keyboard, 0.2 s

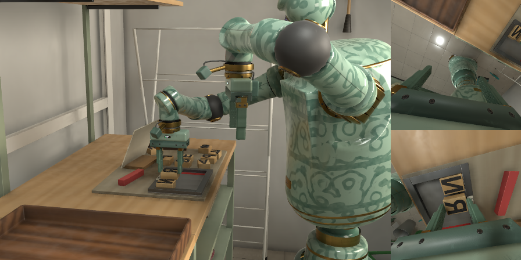R -75 433 1355, 0 100 2, -98 0 19, 50. L 99 241 1067, 0 100 0, -5 0 100, 110. Camera 494, 0 22 97, 100 0 0

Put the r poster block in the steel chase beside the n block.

R> f9 x8
